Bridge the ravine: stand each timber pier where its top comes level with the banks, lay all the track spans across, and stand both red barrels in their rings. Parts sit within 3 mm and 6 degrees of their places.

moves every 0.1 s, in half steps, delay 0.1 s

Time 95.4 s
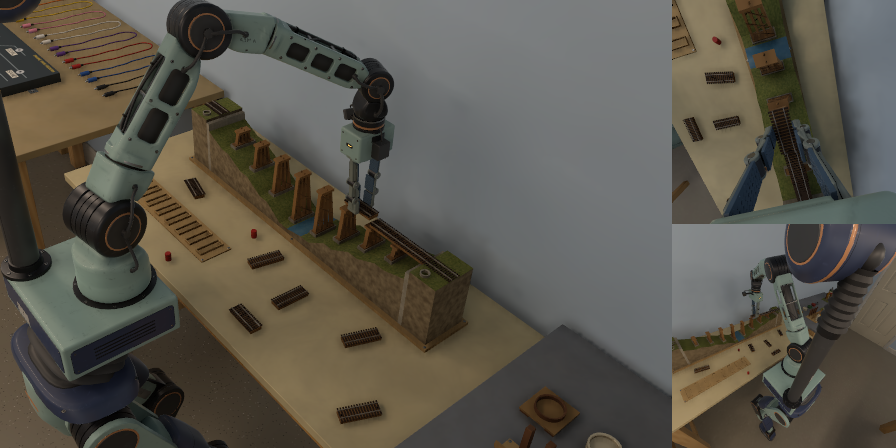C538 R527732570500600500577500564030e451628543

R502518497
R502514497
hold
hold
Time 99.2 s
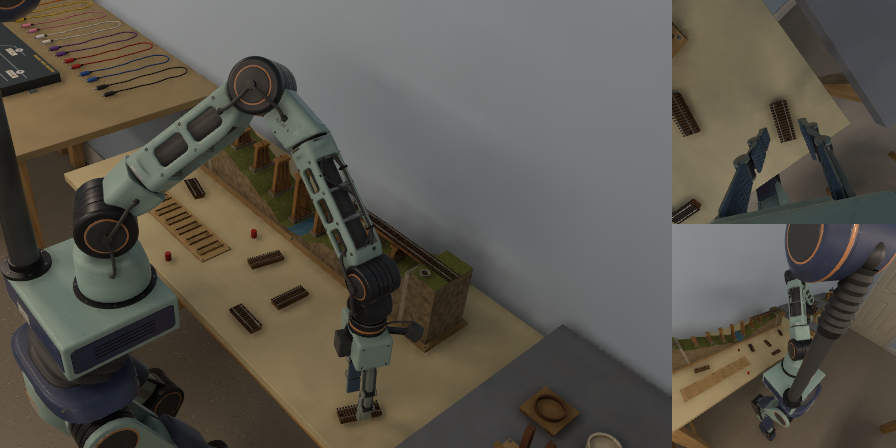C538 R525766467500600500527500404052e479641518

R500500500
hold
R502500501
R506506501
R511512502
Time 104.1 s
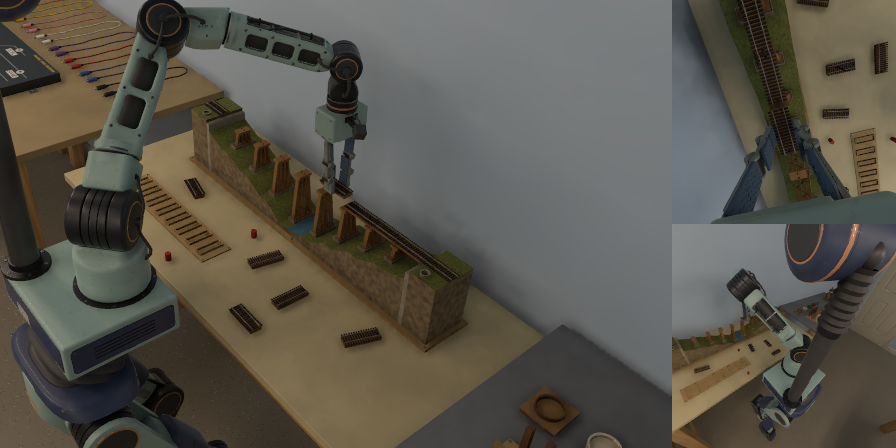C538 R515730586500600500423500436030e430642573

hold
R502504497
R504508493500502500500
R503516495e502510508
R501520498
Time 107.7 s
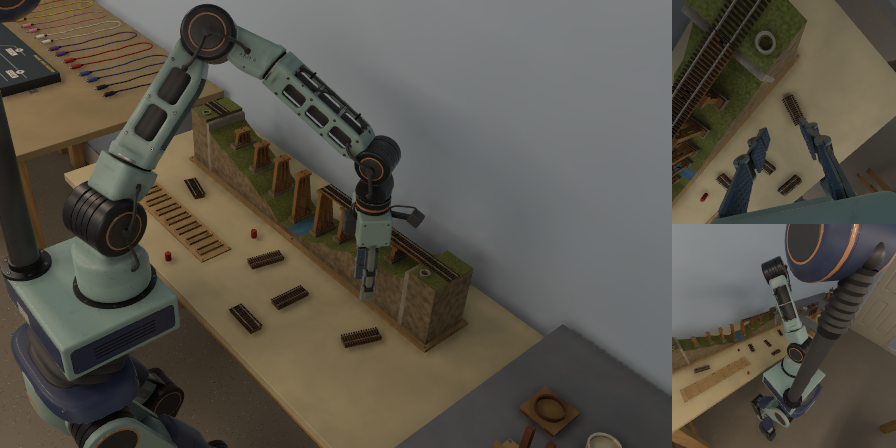C538 R528747519499600501515501401052e456632546

R504592474498472499500e551534494
R503576488499482497500e538532500
R499552497
R498526499
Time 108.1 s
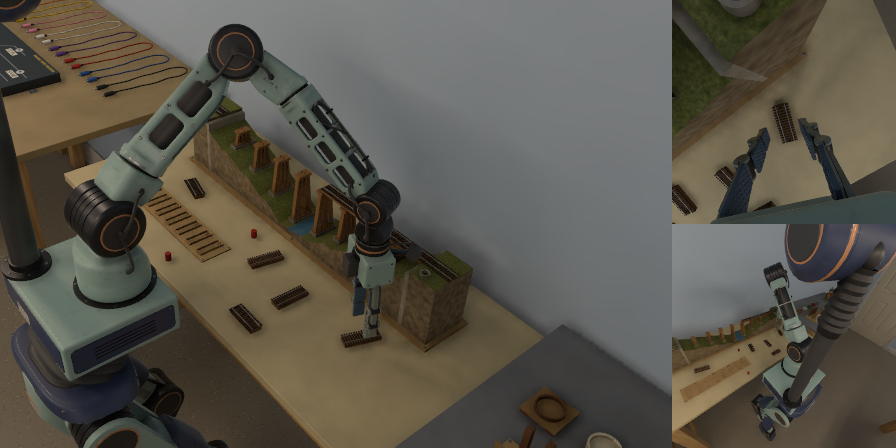C538 R529765514500600500532500405052e467639544

R500508500500500500500
hold
hold
R501516498
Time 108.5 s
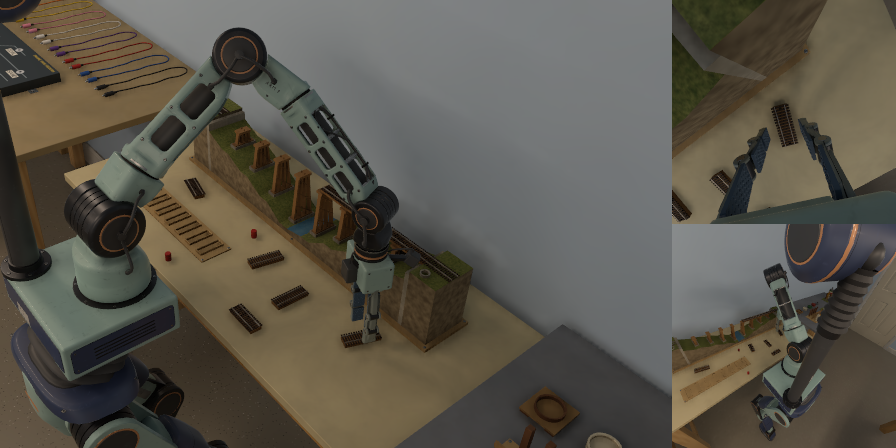C538 R529767514500600500532500405052e468640544

R502532497
R502532497
R500518500
R499506502
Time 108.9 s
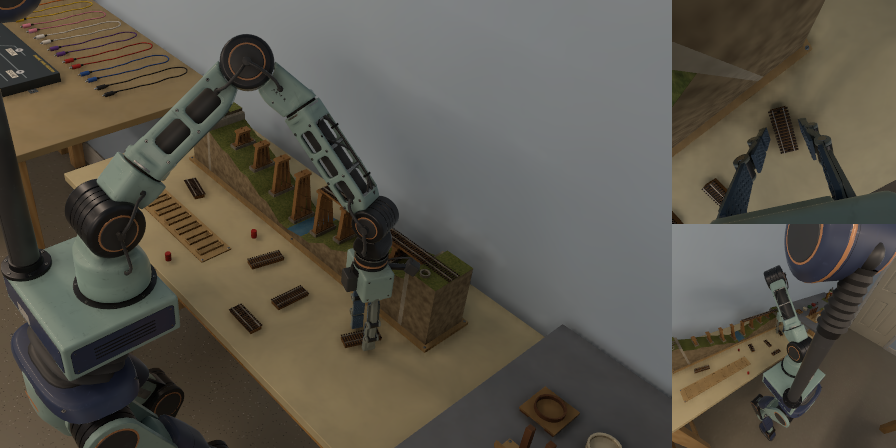C538 R529772514500600500532500405052e471643544

hold
hold
R500500500500500500460
R500500500500500500460
R500500500500500500460
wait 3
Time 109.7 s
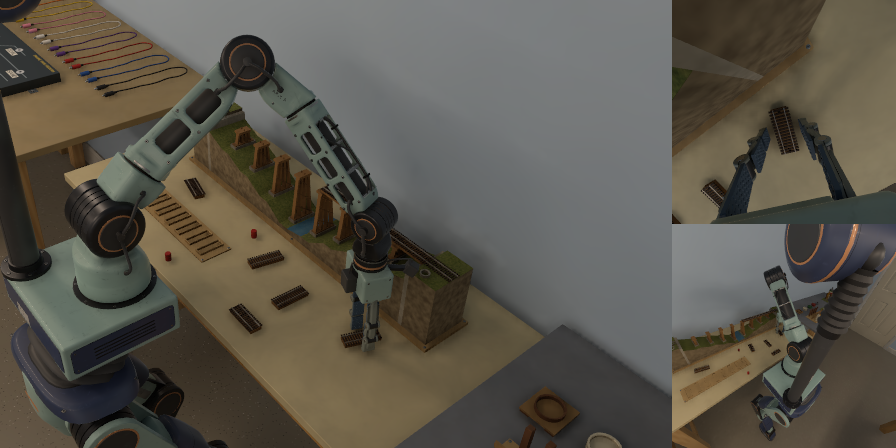C538 R529772514500600500532500405052e471643544

R500500500500500500460
R500500500500500500460
R500500500500500500468
hold
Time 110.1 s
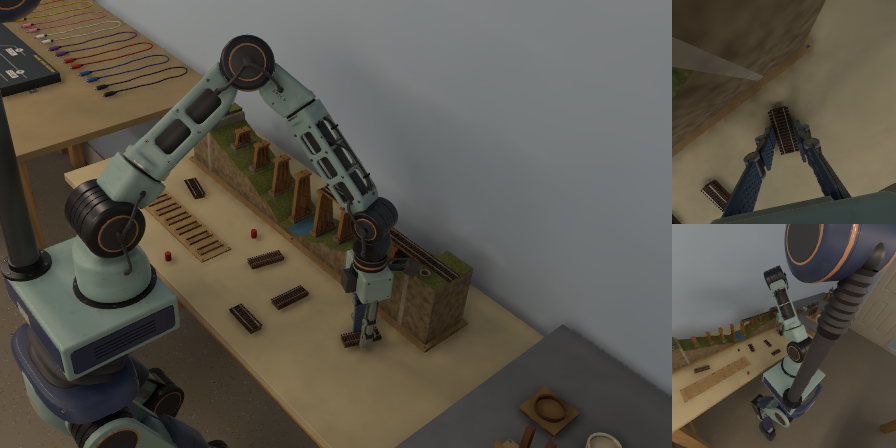C538 R529772514500600500532500405030e471643544

hold
hold
R500474500
R499444502500498500500
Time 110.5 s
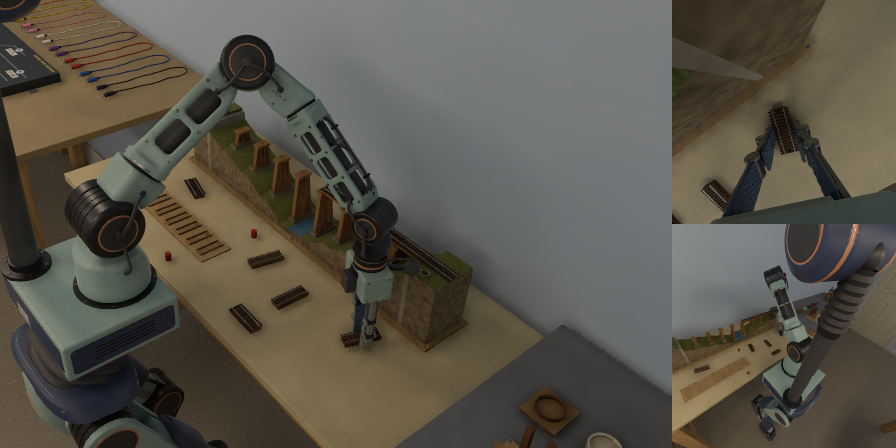C538 R529772514500600500532500405030e471643544

R493418519500484500500
R486412538500468500500e439452504
R473414563499456502500
R462428580499448502500
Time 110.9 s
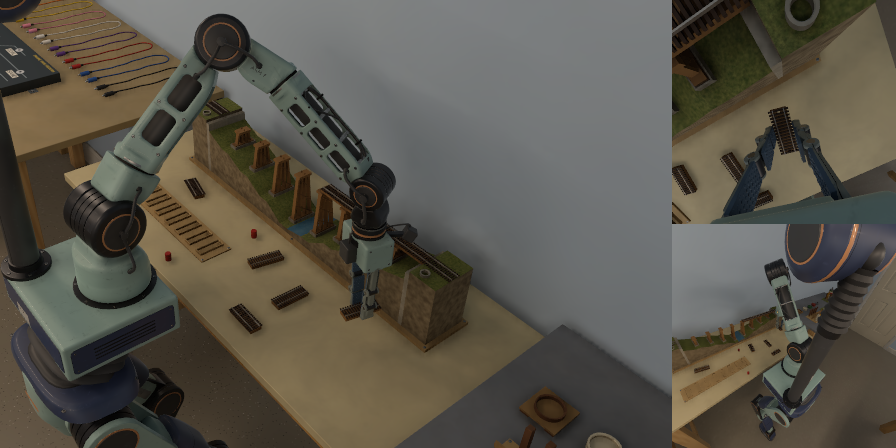C538 R527754520501600500547500412030e461634543

R458442587499442502500
R454454589499436502500
R454462589499434502500
R455466588502436501500
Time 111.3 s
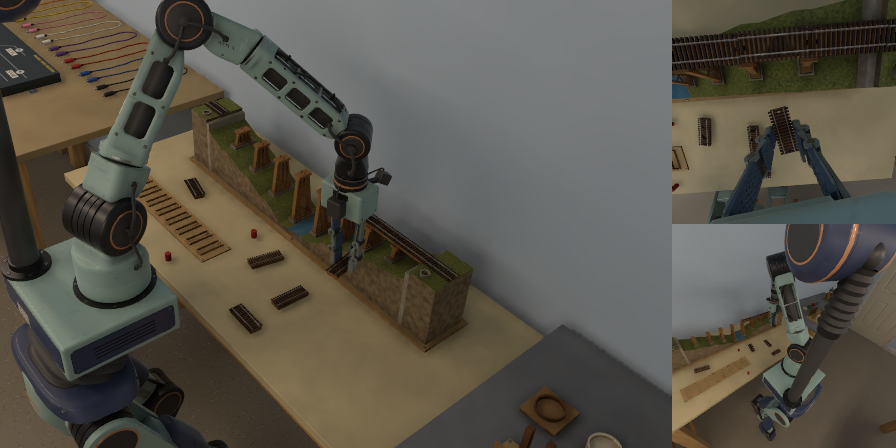C538 R517742538501600499581499441030e446625542

R456470586502436501500
R456470586501436503500e464486494
R457470589499434502500e468490499
R458468591500434500500e473492498
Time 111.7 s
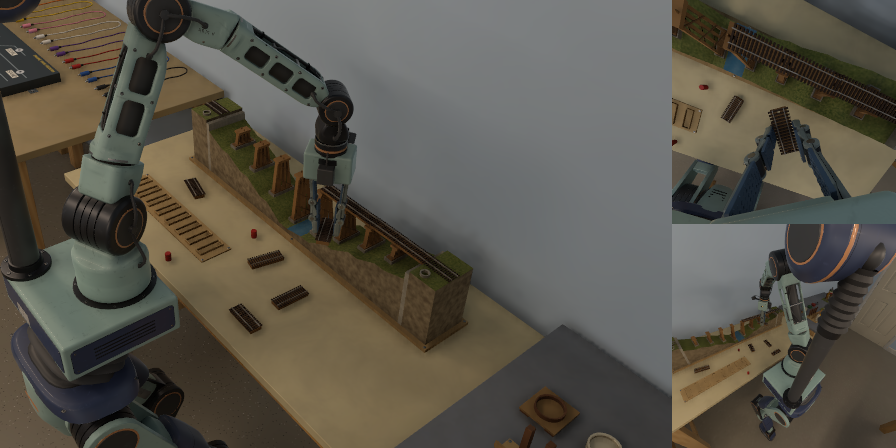C538 R508736557500600500599500486030e436620540

R460468595502434501500
R463468597502436501500
R472470603500440500500
R479474607500444500500
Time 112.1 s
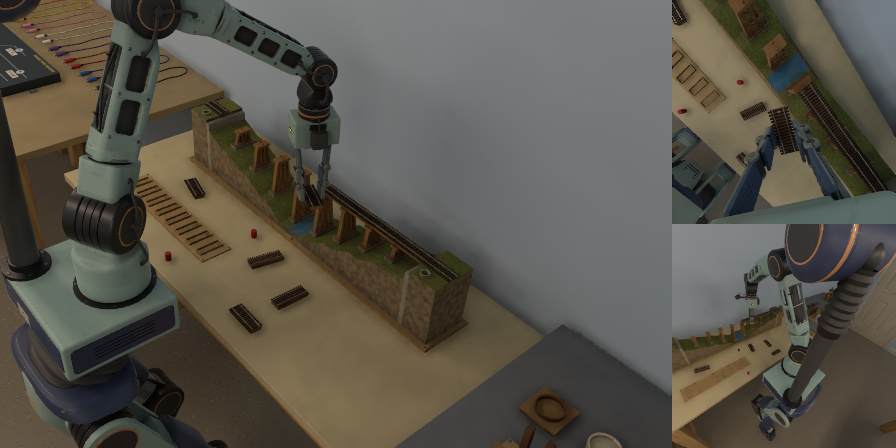C538 R500729578500600500594500534030e431619540

R498486605500452500500
R516500592502462501500
R523518561502478501500
R519530530
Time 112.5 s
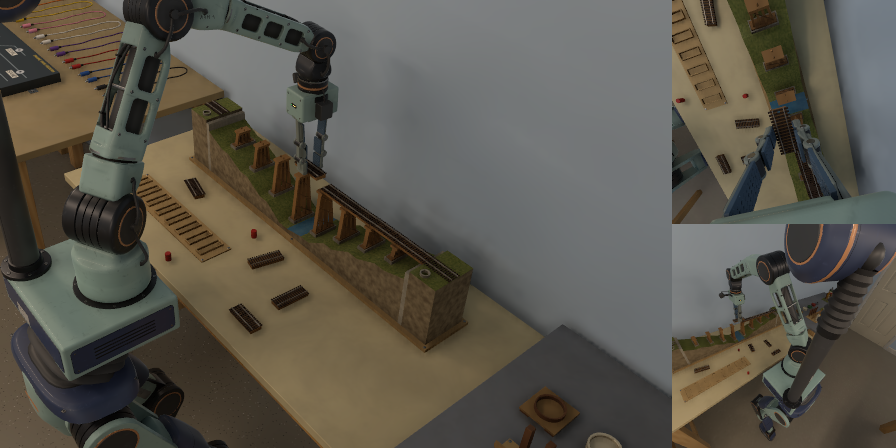C538 R500727598500600499578501563030e434624549

R510522511
hold
hold
hold
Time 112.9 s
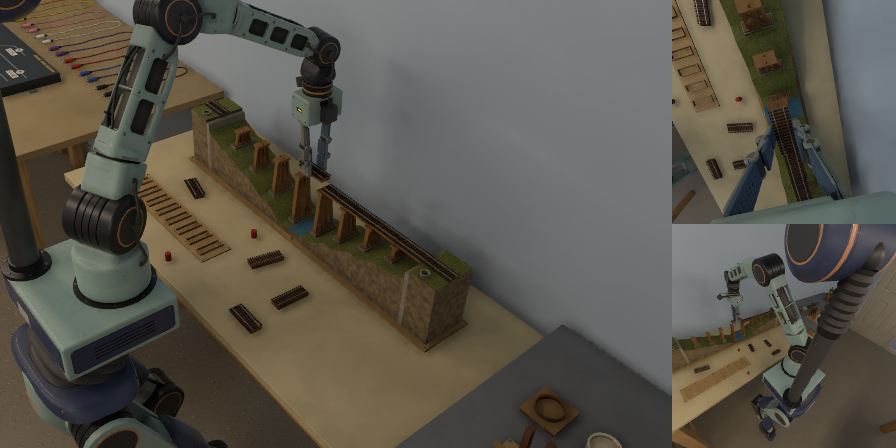C538 R502730601500600500577500564030e437627553

R498508499e496504507
R497516501e496504510
R499520502e502504508
R501520498e505504508
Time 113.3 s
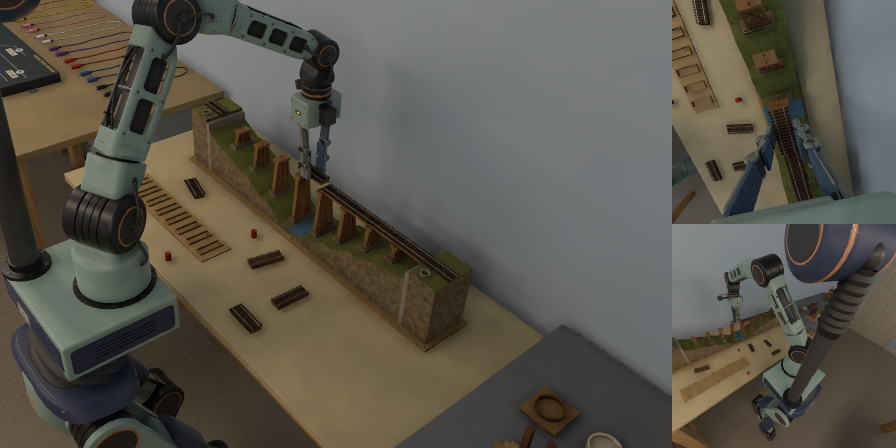C538 R502732601500600500577500564030e436627553

R502518497
R502514497
R501508498
hold
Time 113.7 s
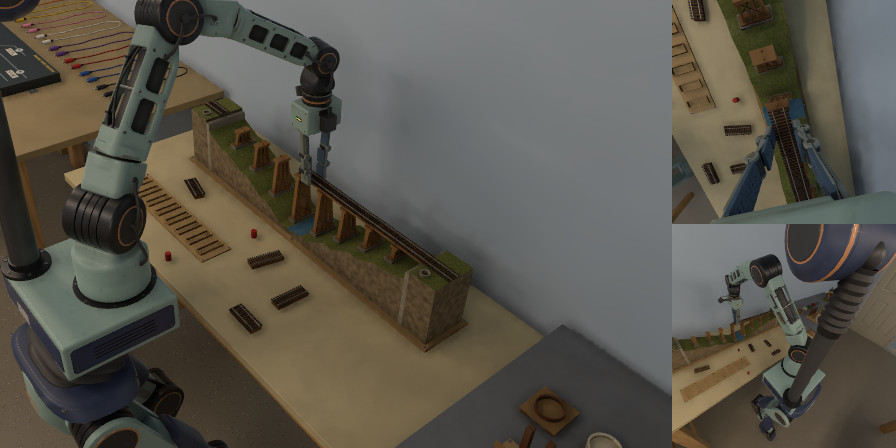C538 R502736600500600500577500564030e437628555

hold
R500502500500500500522
hold
hold
hold
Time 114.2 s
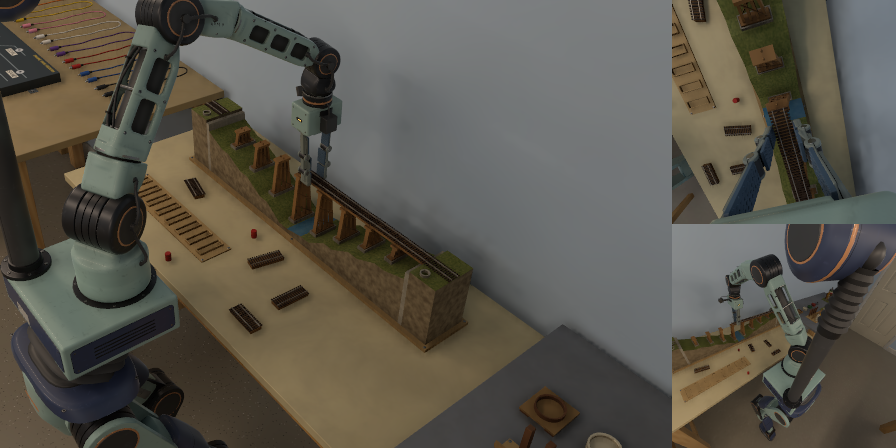C538 R502736600500600500577500564037e438628554

R500500500
hold
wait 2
R500478500
R496458495
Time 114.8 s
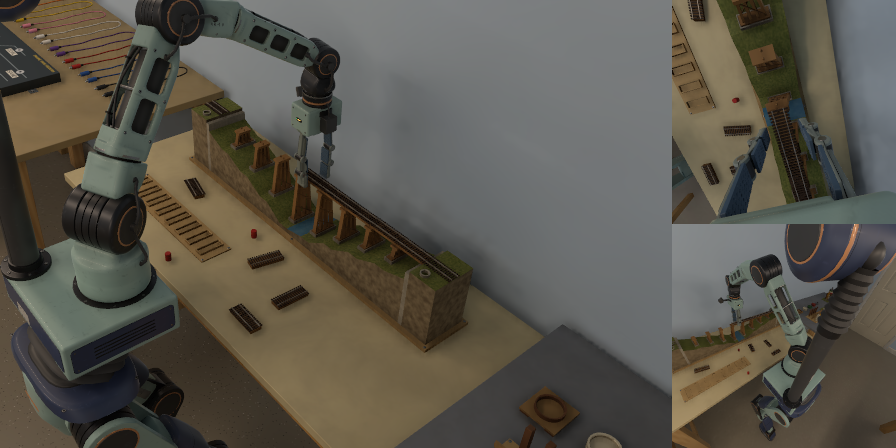C538 R502736600500600500577500564052e438628555

R477460472
R456476442502500504495
R447496415504500505500
R447512396506502506492
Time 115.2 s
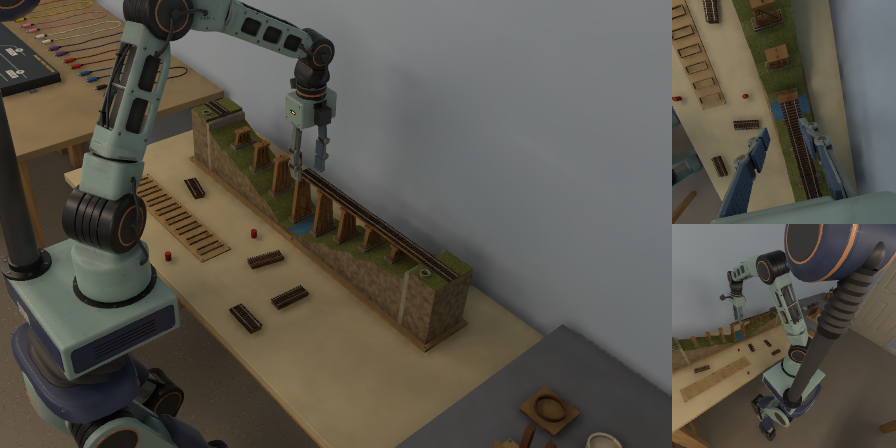C538 R497729594499600501577500564052e433622547

R453522393506502506500
R461528396506500506500
R467530402506500506497
R469530398505502508500
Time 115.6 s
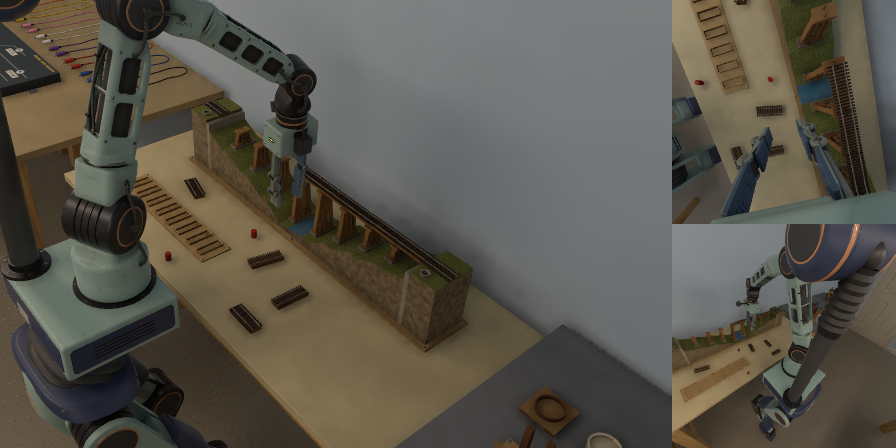C538 R487733572496600507577499563044e428614529

R472530398505502508500
R473532399507502507500
R472534398507502507500
R473538399506502506500
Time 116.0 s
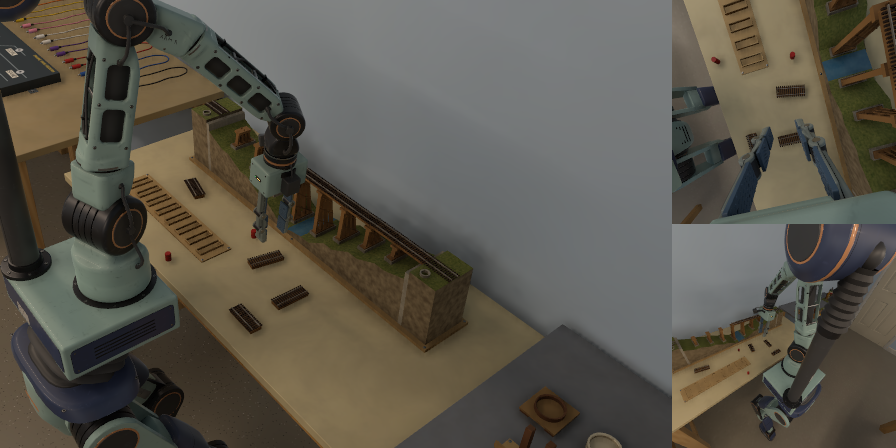C538 R480740550491599512578499562041e426612518

R475548404503500507500
R475560411503500507500e537510520
R477574427504500505500
R483582445503500502500
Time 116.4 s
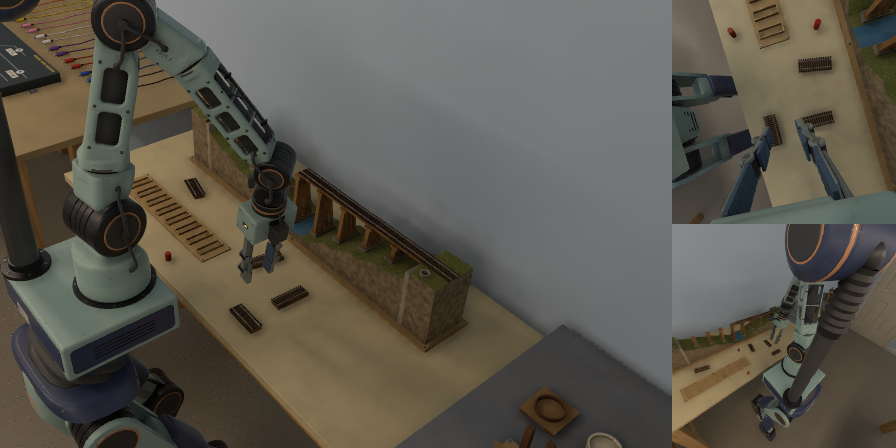C538 R474750530487598518579500561041e430612517

R491576466
R498558485
R499530497
hold
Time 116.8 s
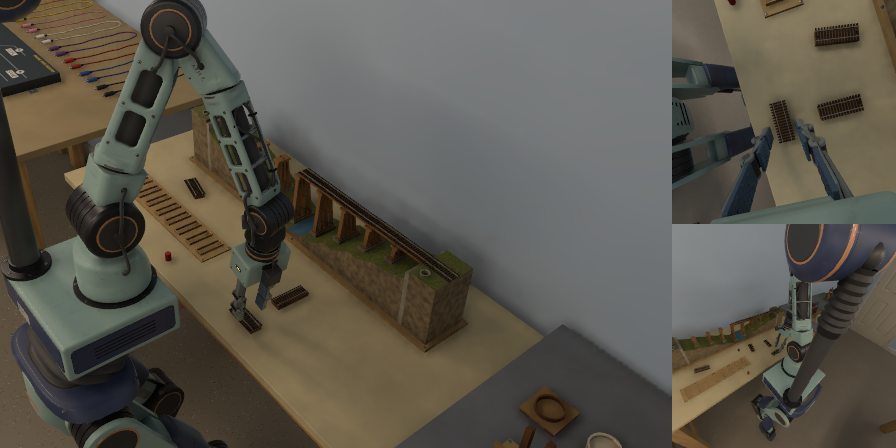C538 R472765522485597520579500561041e447619523

R500500500500500500500
hold
hold
R491502511e496496491
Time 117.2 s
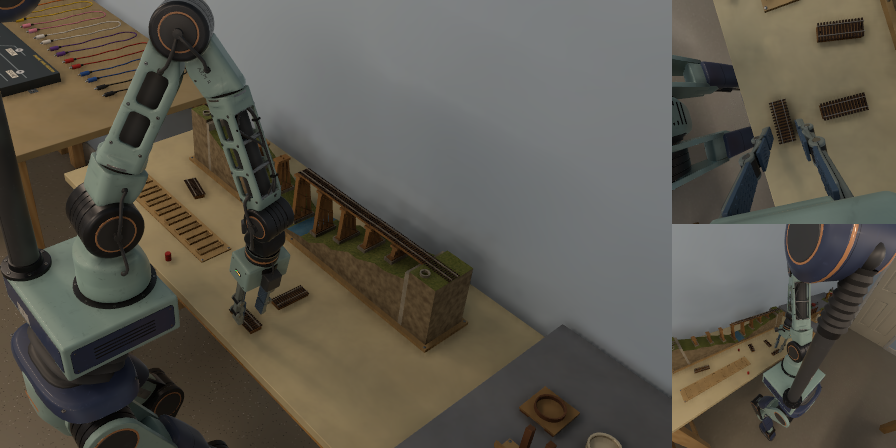C538 R472767521485597519579500561041e448619524

R483508520e498496487
R489518514e515504488
R496526507e529512487
R500522500e526512488
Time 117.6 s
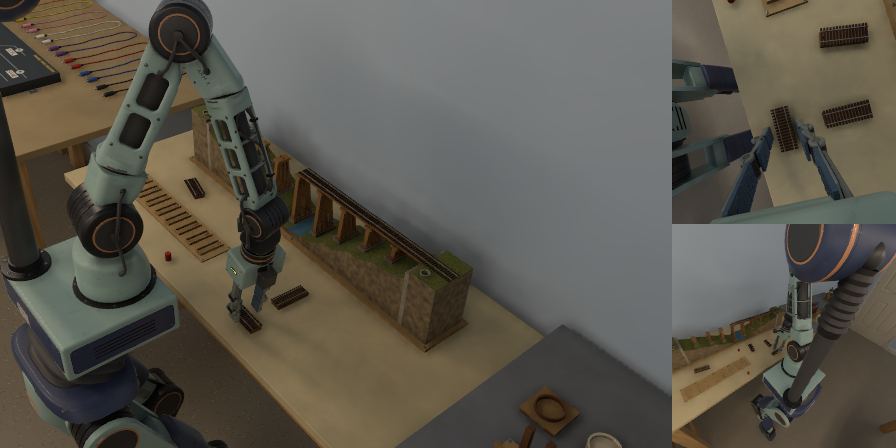C538 R469769524485597519579500561041e449619522

R500512500e515506491
Re507504493
R500502500
hold
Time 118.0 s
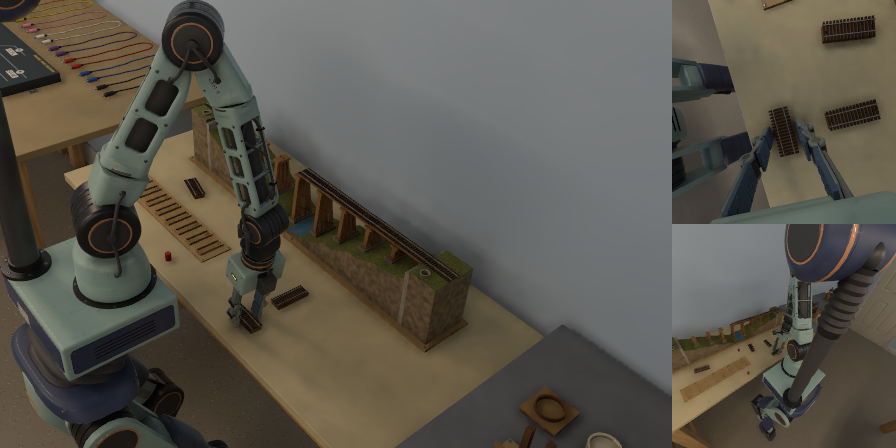C538 R469772524485597519579500561041e453621520

R500500500500500500460
hold
hold
hold
